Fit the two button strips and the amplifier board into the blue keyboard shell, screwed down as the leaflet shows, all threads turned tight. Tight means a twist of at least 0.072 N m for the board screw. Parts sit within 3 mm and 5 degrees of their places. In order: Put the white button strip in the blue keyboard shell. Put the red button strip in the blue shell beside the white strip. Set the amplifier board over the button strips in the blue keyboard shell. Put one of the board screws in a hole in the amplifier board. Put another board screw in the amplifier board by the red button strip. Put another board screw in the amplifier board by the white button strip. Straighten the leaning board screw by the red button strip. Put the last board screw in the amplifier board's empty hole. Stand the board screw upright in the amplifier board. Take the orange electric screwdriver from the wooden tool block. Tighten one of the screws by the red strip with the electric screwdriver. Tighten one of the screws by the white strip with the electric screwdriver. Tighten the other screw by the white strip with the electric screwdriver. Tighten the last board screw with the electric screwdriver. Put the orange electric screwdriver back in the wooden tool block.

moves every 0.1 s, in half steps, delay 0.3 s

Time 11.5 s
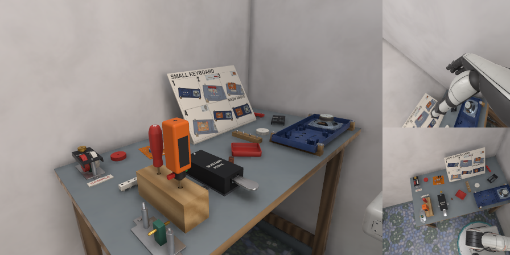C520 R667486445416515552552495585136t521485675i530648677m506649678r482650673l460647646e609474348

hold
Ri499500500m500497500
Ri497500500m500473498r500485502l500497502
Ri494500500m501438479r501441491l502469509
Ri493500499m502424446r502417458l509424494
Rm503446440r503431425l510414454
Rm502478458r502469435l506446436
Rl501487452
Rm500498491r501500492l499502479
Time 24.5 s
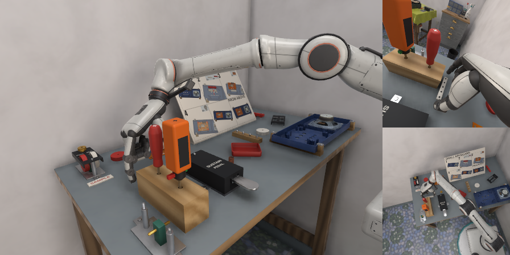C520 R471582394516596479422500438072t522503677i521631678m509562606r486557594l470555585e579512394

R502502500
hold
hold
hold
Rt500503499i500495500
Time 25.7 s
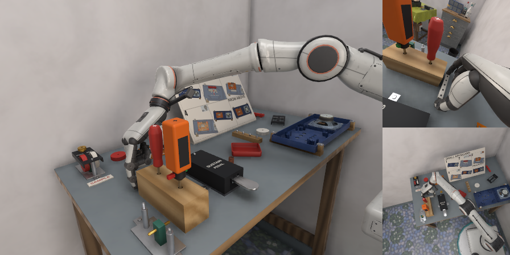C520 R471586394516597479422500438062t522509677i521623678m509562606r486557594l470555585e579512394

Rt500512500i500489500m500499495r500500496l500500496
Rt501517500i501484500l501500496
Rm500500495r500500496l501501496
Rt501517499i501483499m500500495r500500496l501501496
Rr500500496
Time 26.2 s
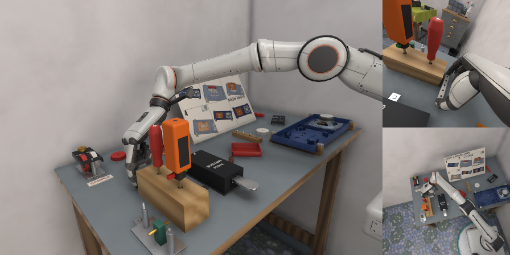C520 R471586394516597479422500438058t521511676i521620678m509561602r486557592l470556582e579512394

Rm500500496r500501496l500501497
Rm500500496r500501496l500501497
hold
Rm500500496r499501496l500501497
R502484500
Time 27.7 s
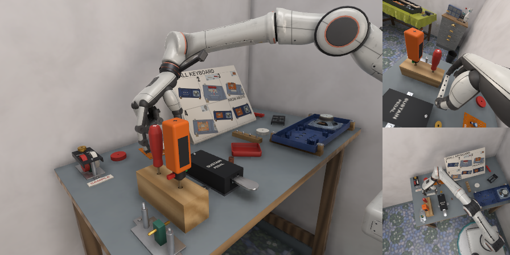C520 R484560400515597480422499438058t521512677i521619678m509564589r486560579l469560572e593492394

R605496543
R605496543
R605498543499496496500
R603500543
R601502544
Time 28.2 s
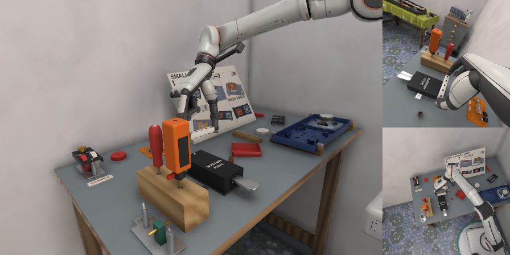C520 R511558412515597480422499438058t521512677i521619678m509564589r486560579l469560572e611477394

R603504543
R605504543499498496500
R603506543
R603508543499496496500
R603510543
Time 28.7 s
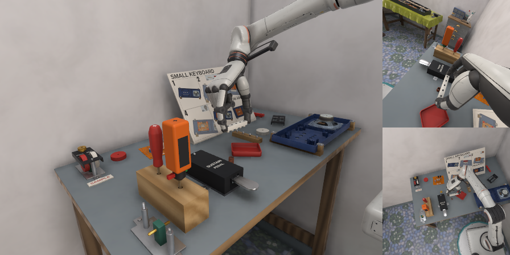C520 R539558424515597480423499437058t521512677i521619678m509564589r486560579l469560572e625470393

R603512543
R603516543
R603516543
R603516543500498498500
R601518542500496498500
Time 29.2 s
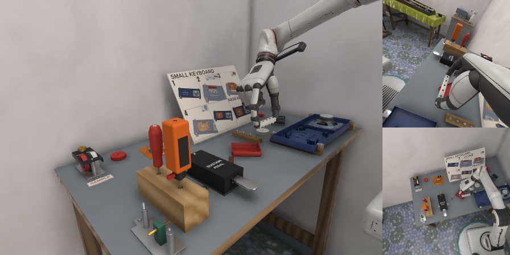C520 R569562437516597480423499436058t521512677i521619678m509564589r486560579l469560572e634468394

R601518542
R601518542
R599522542499498496500
R595526539
R571532530
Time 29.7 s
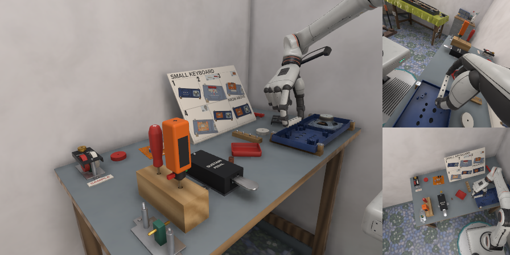C520 R593566448515597480424499435058t521512677i521619678m509564589r486560579l469560572e641468398

R541542514
R515540504
R504528499
R500516500
R500512498
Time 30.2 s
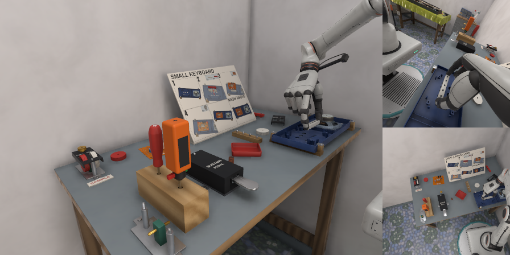C520 R611574456516597480424499435058t521512677i521619678m509564589r486560579l469560572e644471405

R500508498
hold
hold
hold
hold
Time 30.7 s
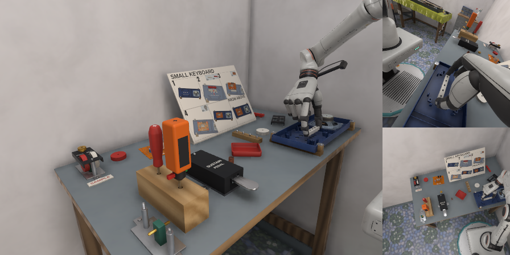C520 R611578456517596480425500434058t521512677i521619678m509564589r486560579l469560572e644471406

hold
R502500498
hold
R500500498
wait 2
R500508498498498500500
R498516498496498499500
R498516498
R498510498
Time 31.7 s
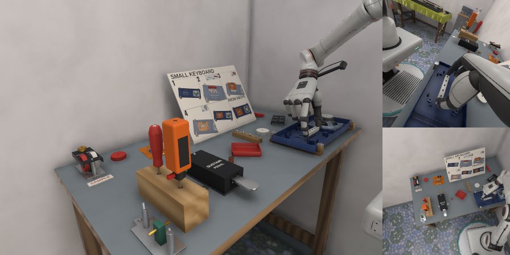C520 R611579456517596480425500434058t521512677i521619678m509564589r486560579l469560572e643472406

R500508498
R502508498
hold
hold
hold
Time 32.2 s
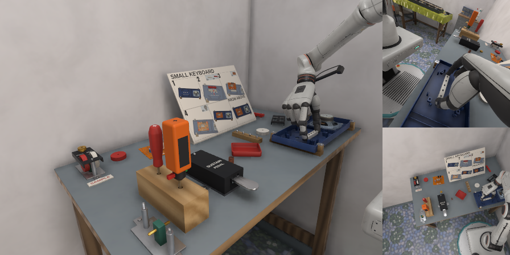C520 R611583456518596478425499434059t521512676i521619678m509564589r486560579l469560572e642473409

R500490498
R500480498
R502476500
R502480500
hold
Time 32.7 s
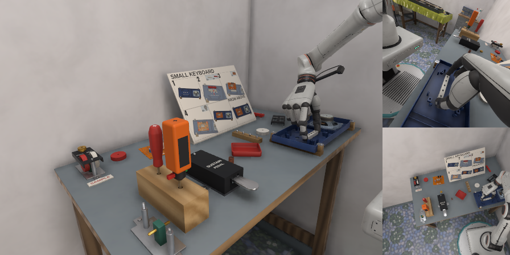C520 R610581455518596478425499434058t521512676i521619678m509564589r486560579l469560572e643472408

hold
hold
R502506500498500500500
R502514500
R502516498
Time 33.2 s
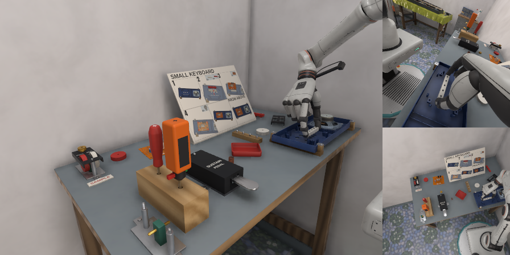C520 R611579455518596478425499434058t521512676i521619678m509564589r486560579l469560572e643472407

R500512498
R500508498
R502506498
R502504498
hold
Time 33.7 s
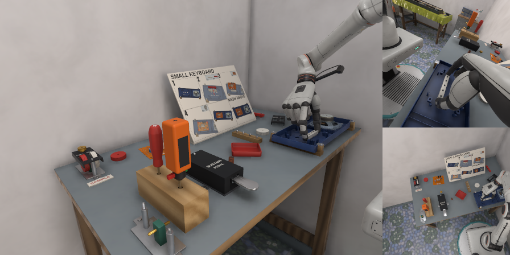C520 R611583456518596477425498434059t521512676i521619678m509564589r486560579l469560572e642473409

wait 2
Rt500508500i501492500
Rt500501500i500500501
Rt500499500i500501500
Rt500499500i500501500
Rt500498500i500502499
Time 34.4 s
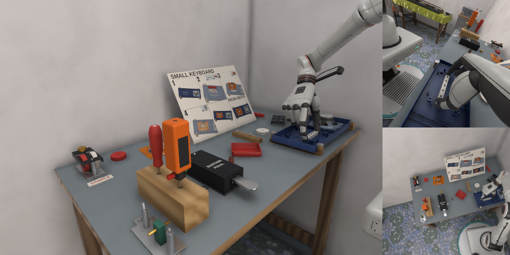C520 R611583456518596478425499434059t521511676i521619678m509564589r486560579l469560572e642473409

Rt500498500i500503500
Rt500496500i500505500m500499506r500500504l501497503
Rt500497500m500499508r500498505l500498504
Rt500499500m500499508r500498510l501497508
Rm500500509l500500505
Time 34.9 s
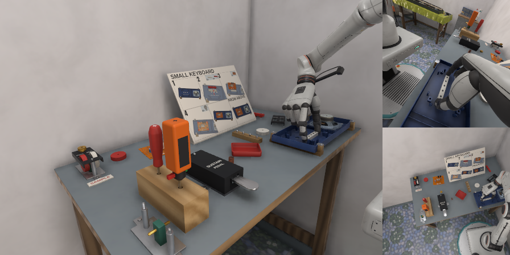C520 R611583455518596478425499434064t521508676i521623678m509564589r486560580l469559572e642473409

Ri501500500m500500508l501500503
Rm500500506r500500503l501500502
Rr500500503l501500502
Rl500500502
Rm500500501r500499502l500500502
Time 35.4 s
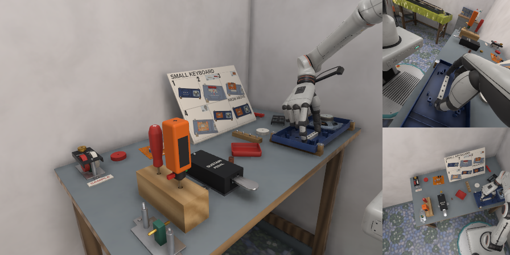C520 R611583455518596478425499434067t521506676i521626678m509562603r486558590l469557580e642473409

hold
hold
R502486500l501499501
R502474500
R502470498
R500474498
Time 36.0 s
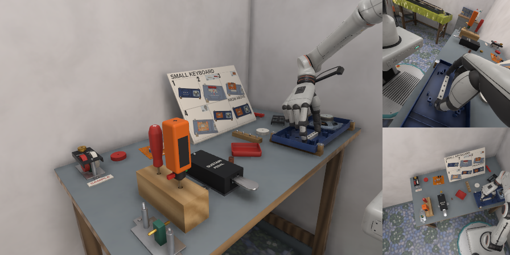C520 R611582456518596477425498434066t521506676i522626678m509562605r486557594l470556584e642473409

R500486498
hold
R502498498
hold
hold
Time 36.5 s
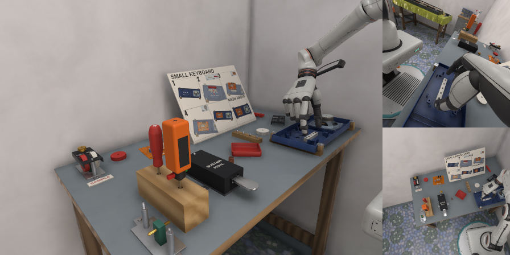C520 R611577455518596478425499434066t521506676i522626678m509562605r486557594l470555584e643472407

Rt500498501i501504501m500499506
Rt500491501i505511501m499501528
Rt500484500i508516500m498531558
Rt500482498i508513499m499577562
Rt500487498i507509499m501573540
Ri504506499m502551512
Rm502522500
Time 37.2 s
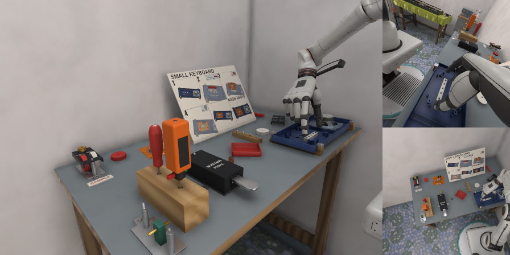C520 R611577455518596478425499434094t521493677i528641679m507577654r486557594l470555584e643472407

Rm501511499
Rt500506502i500497501m500501499
R500486502500504500500t500511502i500491501m500492500
R499466508500508500500t500516501i500486501m500488500
R497466519502518498500i500489500m500488500
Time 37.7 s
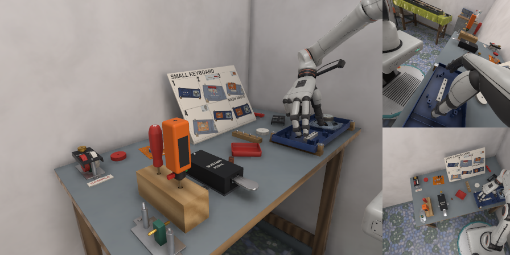C520 R611577455518596478425499434136t521484675i533648677m509648678r486557594l470555584e643472407

R494480527502530498500t500509500i501490500m500488500
R491494534502534498500t500510500i501489500m500488500
R491494538504536497500t500513500i500489500m500488500
R491494536506536497500i500490500m500488500
R491494536506538497500t500510500i500489500m500488500
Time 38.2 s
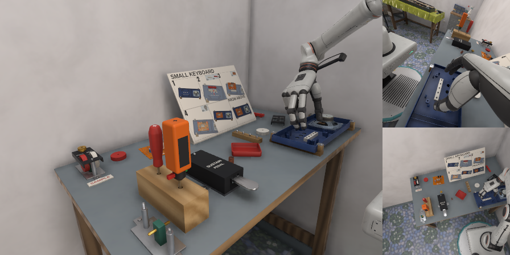C520 R609571460515596475415500448106t521503677i534630678m509631678r486557594l470555584e645471406

R493494535506538497500t500509500i500489500m500488500
R493494535506538497500t500510500i500488500m500488500
R491494536506536497500t500509500i500488500m500488500
R491494536506536499500t500509500i500487500m500488500
R491494536506536499500t500510500i500487500m500488500
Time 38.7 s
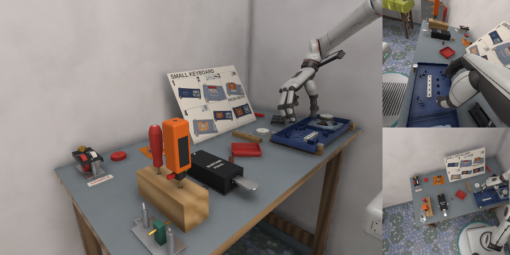C520 R607570471510596473402505480070t521520677i534612678m509611678r486557594l470555584e647471405

R493494535506536497500t500510500i500493500m500494500
R491494536506538497500t500511500i500493500m500494500
R491494534508538497500t500503499i500496499m500497499
R491496534508536497500i500498500m500499500
R491496534506536497500t500503500i500499500m500499500
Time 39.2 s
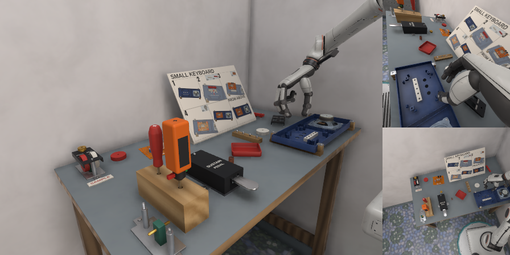C520 R604569481504596473401508514038t521535677i534594678m509595678r486557594l470555584e648469403

R491498536506538497500t501511498i499495499m500495499r500500498l500500499
R491498534506536497500t500499501i500499500m500499500r500500499l500500499
R491496534506536497500t500500501i500501500r500500501l500500501
R491498534505536495500r500500501
R489500534505538495500t500502500
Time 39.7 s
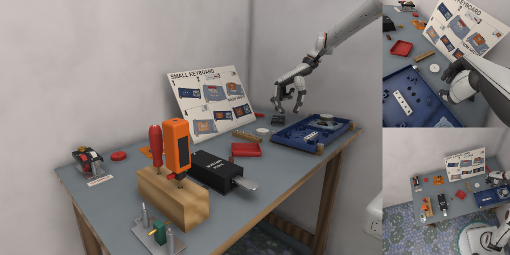C520 R601568491498597476413510548023t522544675i533588678m509589677r486557593l470555584e648468400

R489500534508538497500
R491500534508536497500
R491500534506536497500
R489502534505538495500
R491502534505536495500
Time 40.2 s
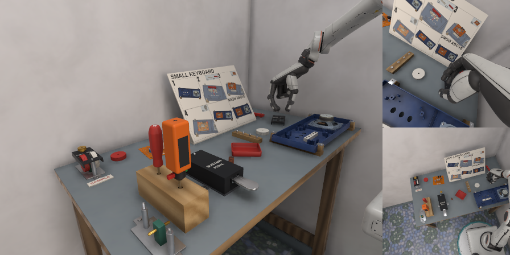C520 R598568501493598480435510575027t522542677i534591678m509591678r486557594l470555585e647467398

R489502532505534495500
R491502532505534495500
R490504530505532495500
R490504528506530497500
R490504528506530497500
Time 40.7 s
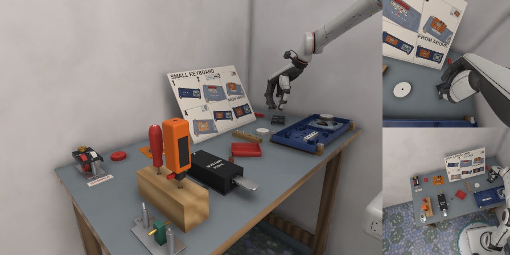C520 R595569511491599486464510593027t522542677i534591678m509591678r486557594l470555585e644468399

R490504528505532495500
R490506530503532495500
R489504532503534495500
R489506532505536495500
R489506534505536495500
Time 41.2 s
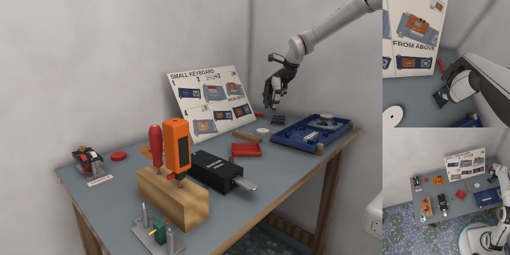C520 R592571520490599491494508599027t522542677i534591678m509591678r486557594l470555585e639470402

R489506534505536495500
R489506534503536495500
R489508534503536495500
R489508534503536495500
R489508532503534495500
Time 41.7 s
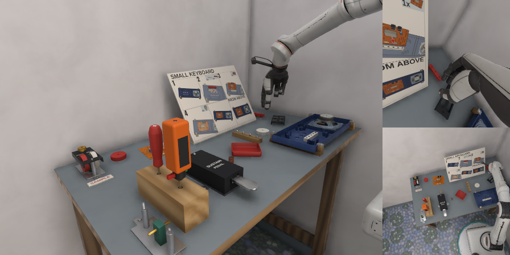C520 R589573530491600498528505596027t522542677i534591678m509591678r486557594l470555585e632476410

R490506530503532495500
R492504525503526495500
R494502517503518495500
R497502508502510498500
R498500502500504500500
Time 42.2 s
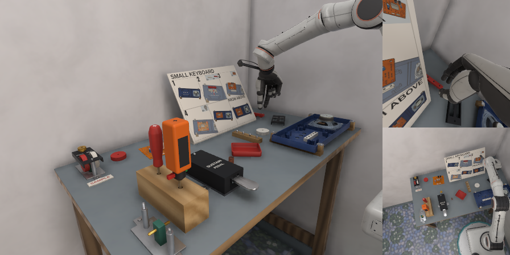C520 R586575539494600502557502582027t522542677i534591678m509591678r486557594l470555585e623487420

hold
hold
R502514498
R502528498
R502536498
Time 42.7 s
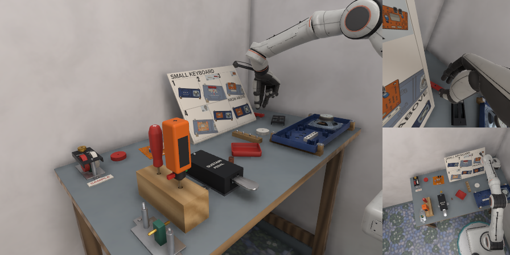C520 R586575541495600503563500578027t522542677i534591678m509591678r486557594l470555585e621490422

R502532498
R502528498
R502522498
R502512500
hold
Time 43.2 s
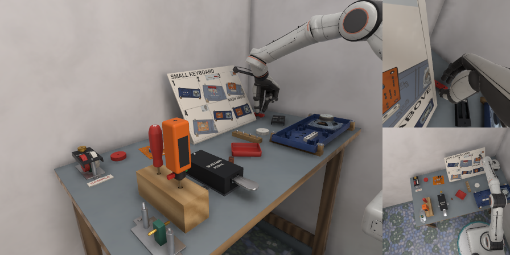C520 R586583541495600503563500578027t522542677i534591678m509591678r486557594l470555585e620492423

hold
hold
Rt500505500i500495500m500495500
hold
Rt500505500i500495500m500495500
Rt500505500i500495500m500495500
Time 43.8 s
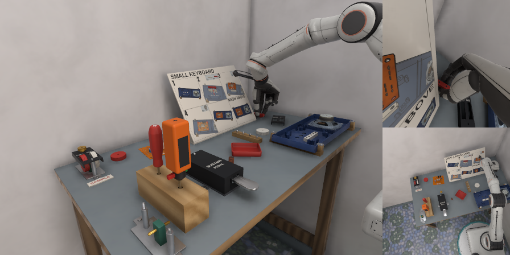C520 R586585541495600503563500578027t522542677i534591678m509591678r486557594l470555585e620492424

Rt500504500i500495500m500495500
Rt500505500i500494500m500495500
Rt500503499i500498499m500499499l500500499
Rt500509497i499496498m500497498r500501497l500501497
R500500498t501515495i498494497m500494497r500500496l501501496
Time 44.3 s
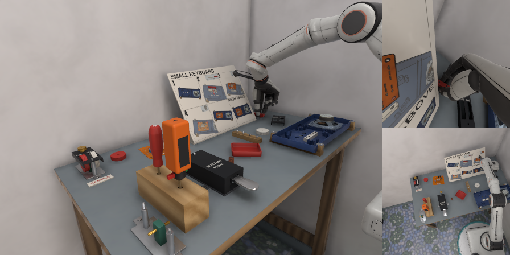C520 R586585541495600503563500578013t522549677i534583679m509583678r486557594l470555585e620492424

Rt501516495r500500496l501501496
Ri499492498m499492497r500500496l501501496
Rr500500496l501501497
R502498498r500501496l501501497
Rr500501496l500501497
